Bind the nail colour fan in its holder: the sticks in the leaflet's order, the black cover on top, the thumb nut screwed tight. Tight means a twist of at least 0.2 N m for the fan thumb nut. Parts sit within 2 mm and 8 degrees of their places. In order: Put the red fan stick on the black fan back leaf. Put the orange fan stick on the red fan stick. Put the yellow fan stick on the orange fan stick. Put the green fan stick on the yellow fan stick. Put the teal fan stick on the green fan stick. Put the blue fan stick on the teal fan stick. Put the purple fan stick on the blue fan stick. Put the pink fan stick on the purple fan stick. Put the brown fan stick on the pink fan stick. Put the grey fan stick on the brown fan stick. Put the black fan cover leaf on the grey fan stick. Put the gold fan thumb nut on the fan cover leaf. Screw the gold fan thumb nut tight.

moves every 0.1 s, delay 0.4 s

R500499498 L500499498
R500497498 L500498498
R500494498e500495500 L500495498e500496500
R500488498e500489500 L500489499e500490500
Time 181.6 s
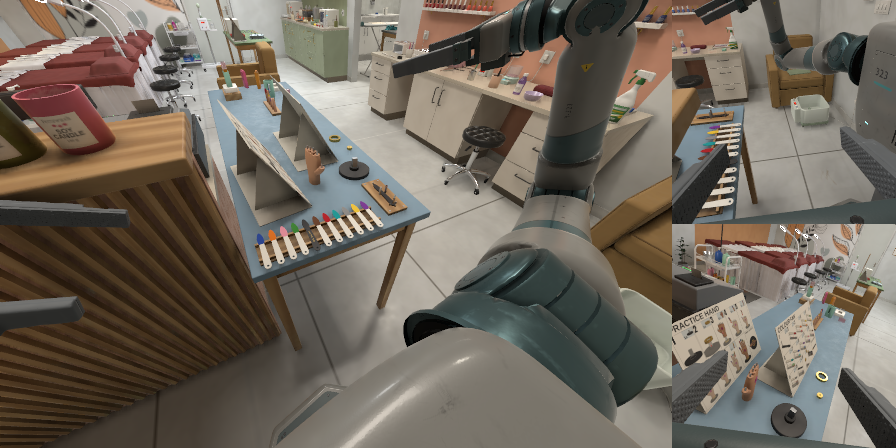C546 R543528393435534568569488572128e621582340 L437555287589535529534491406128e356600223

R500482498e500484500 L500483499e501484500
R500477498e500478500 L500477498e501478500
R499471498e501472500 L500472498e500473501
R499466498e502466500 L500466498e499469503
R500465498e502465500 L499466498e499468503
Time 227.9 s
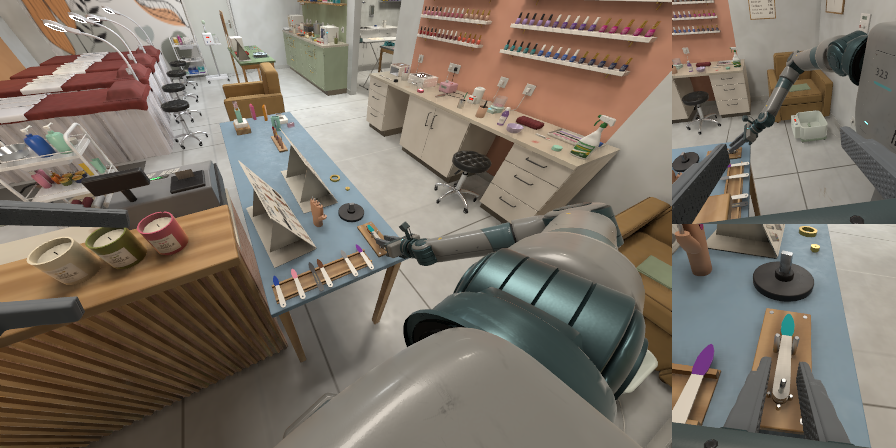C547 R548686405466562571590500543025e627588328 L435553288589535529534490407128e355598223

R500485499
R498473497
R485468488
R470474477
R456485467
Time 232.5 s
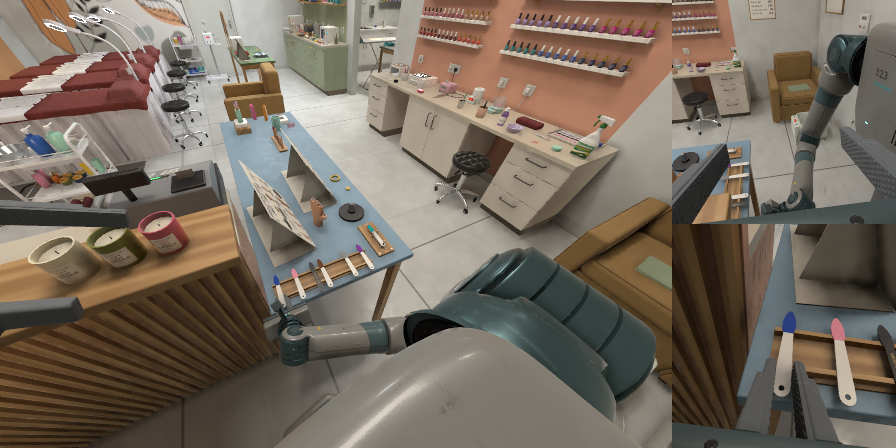C547 R452689340466560572590500543018e559655301 L435552288589535529534490407128e356598224

hold
hold
R501499501
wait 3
R502486500
R506475502
R520471511
R537477520
R551485528e550482519
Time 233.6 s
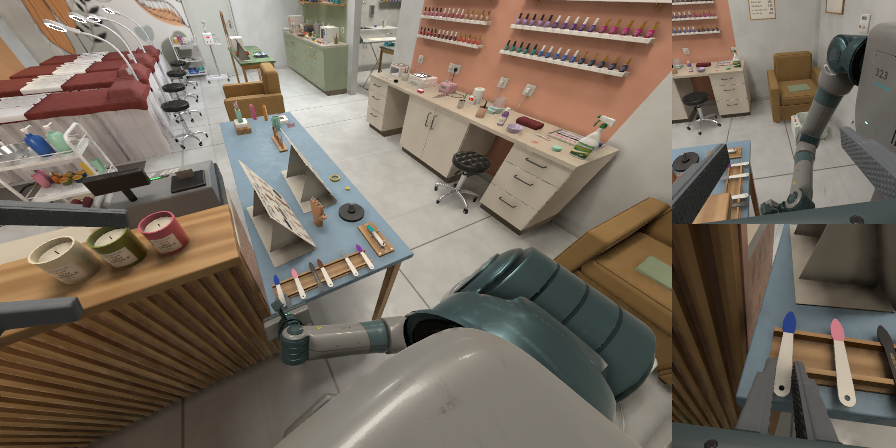C547 R452689340466560572590500543018e559655301 L435552288589535529534490407128e356598224

R559491532
R561494535
R561496536
R560497537
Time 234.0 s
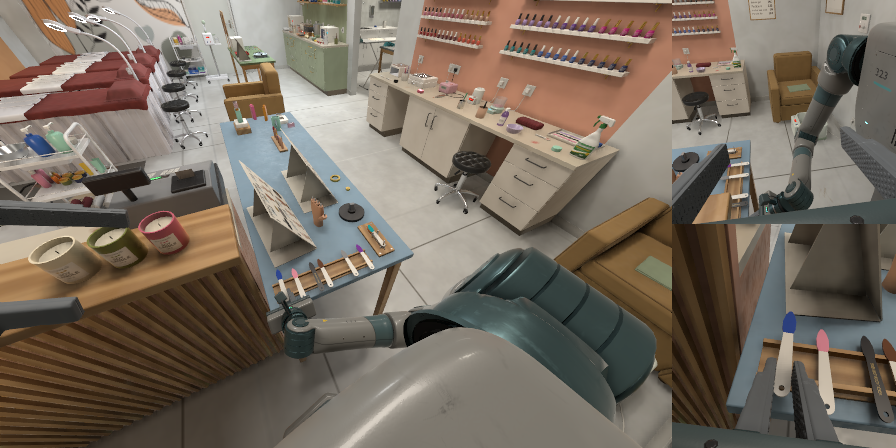C546 R459681344466560572590500543018e568652306 L435553288589535529534490407128e356598224

R559498538
R558498540
R558497540
R558497540
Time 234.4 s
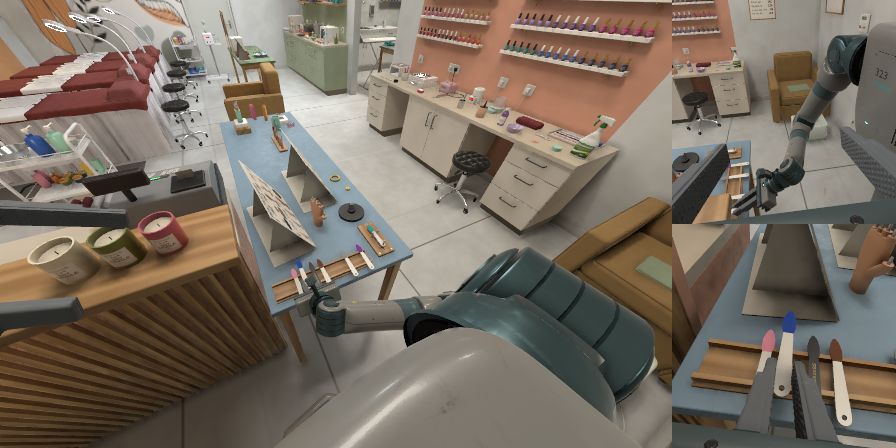C547 R478680356465560572590501543018e588641313 L435552288589535529534490407128e355598223

R558497541
R558497541
R557496540
R557496540500500499500
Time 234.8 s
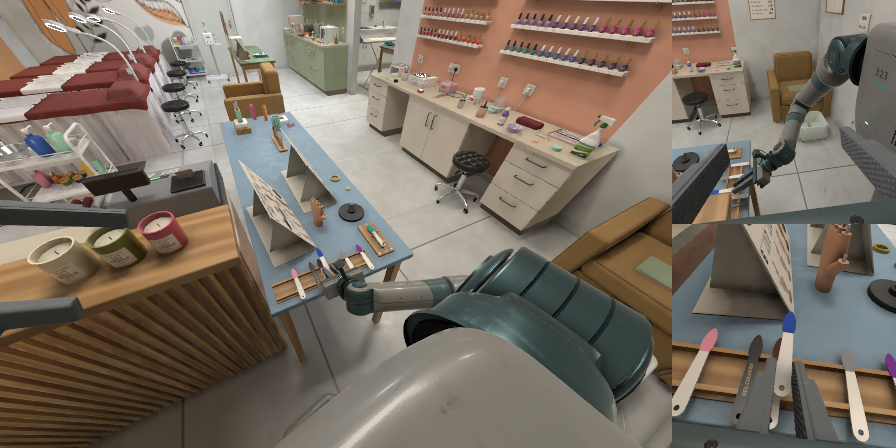C547 R497679369465560572590501543018e606625320 L435552288589535529534490407128e355598223

R557495540
R557494540
R557493540500501500500
R556494539
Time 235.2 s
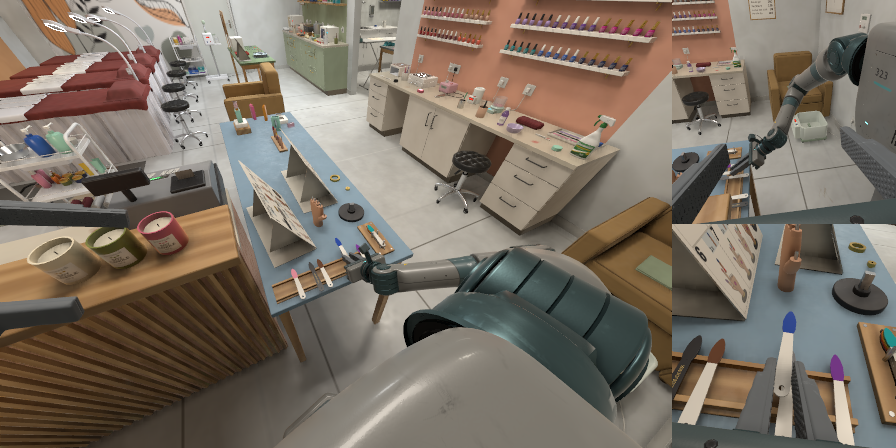C547 R515679382465560572590501543018e619607326 L435552288589535529534490407128e355598223

R553496537
R543501530
R532506521
R518506512
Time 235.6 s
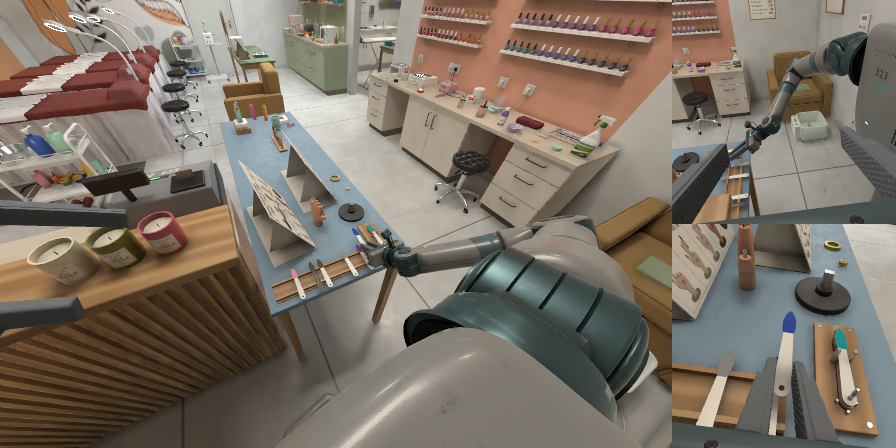C547 R533678395466560572590500543018e626588330 L435552288589535529534490407128e355598223

hold
hold
hold
hold
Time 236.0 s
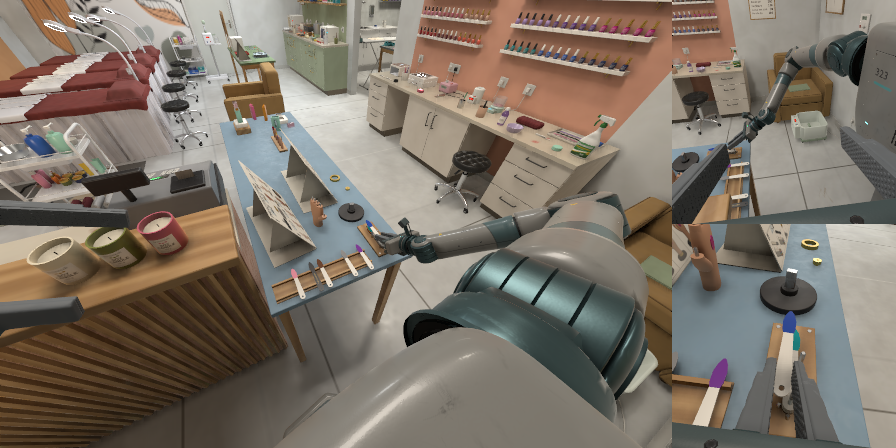C547 R546678405466561572590501543018e628581331 L435552288589535529534490407128e355598223

hold
R500498498
R500498497
R499498497
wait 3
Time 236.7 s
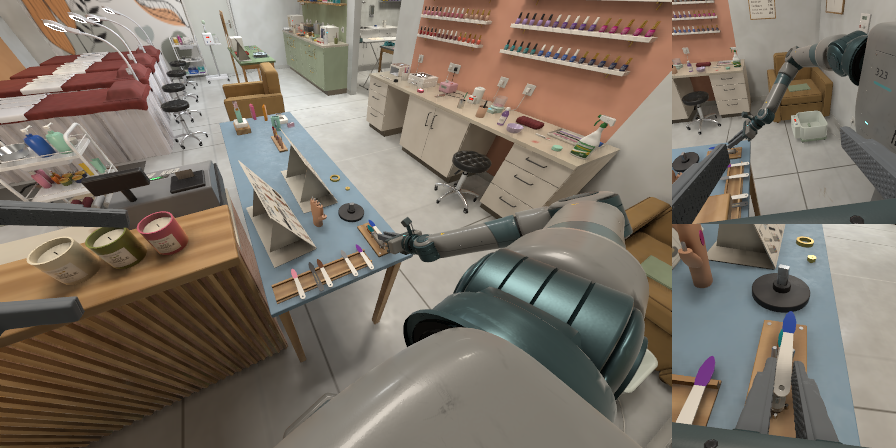C547 R548679406466561572591500542018e628581331 L435552288589535529534490407128e355598223

hold
R501499498500499500500
R501500498501498500500
R501502498
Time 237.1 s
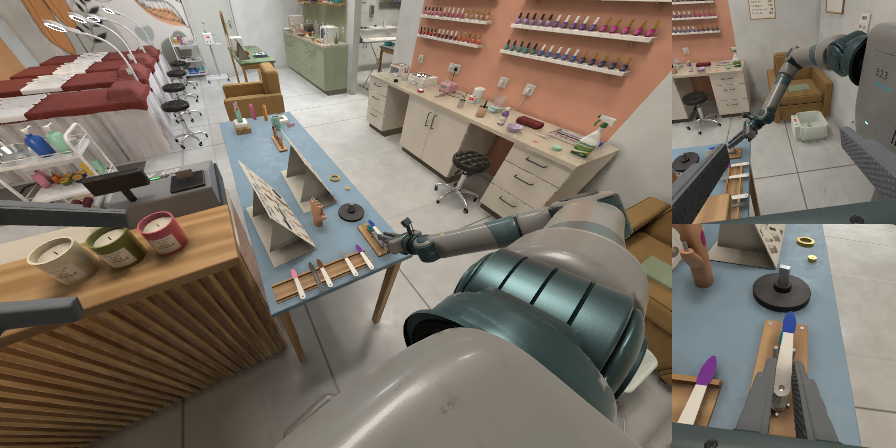C547 R548679405466561572591500542018e628581331 L435552288589535529534490407128e355598223

R500505498
R500508499
R500511499
R500514499500500500500e498519492
R500514499500500500515e498519492
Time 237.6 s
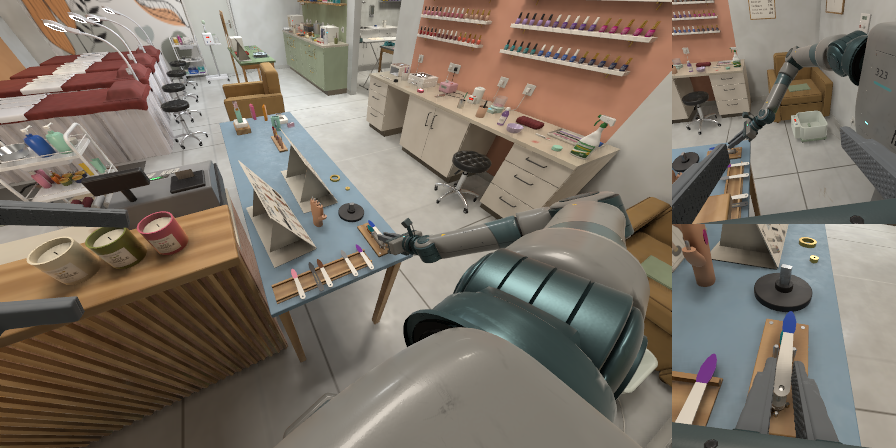C547 R548680405465560572590500544018e628582330 L435552288589535529534490407128e355598223

R500511498500500500507
hold
hold
hold
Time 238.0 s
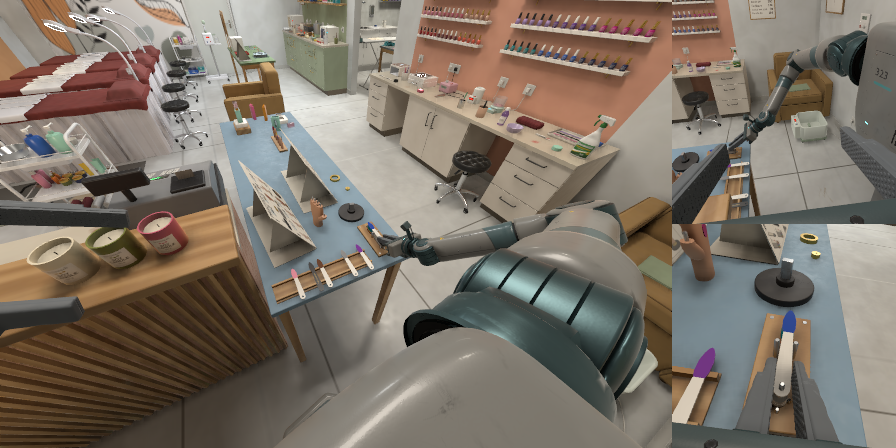C547 R548685405465560572590500544024e628587328 L435552288589535529534490407128e355598223

hold
R500487499
R499476496
R492471484
R485476469
